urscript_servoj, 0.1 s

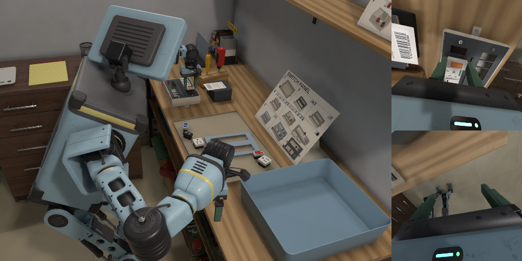R joints 132 72 -92 124 -80 97 -127, 401 -335 194, 0 0 -100, 0 -100 0, 110. L joints 101 81 -77 76 88 -86 -86, 447 635 83, 0 1 -100, -99 -16 0, 44. Torso joints 398. Base. Camera 210 -1068 1027, 13 80 -59, 99 -13 4
servoj([2.2971, 1.2563, -1.6075, 2.1656, -1.3917, 1.6904, -2.2210]) # right
rq_move(0) # right
servoj([1.7568, 1.4159, -1.3370, 1.3289, 1.5353, -1.5038, -1.5009]) # left
rq_move(153) # left
set_torso([0.398])
set_base([0.000, 0.000, 0.0000])

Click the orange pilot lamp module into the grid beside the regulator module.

servoj([2.2957, 1.2562, -1.6086, 2.1651, -1.3929, 1.6895, -2.2218]) # right
servoj([1.7357, 1.4119, -1.3448, 1.3235, 1.5388, -1.4729, -1.5021]) # left
rq_move(176) # left
set_base([0.000, 0.000, -0.0002])
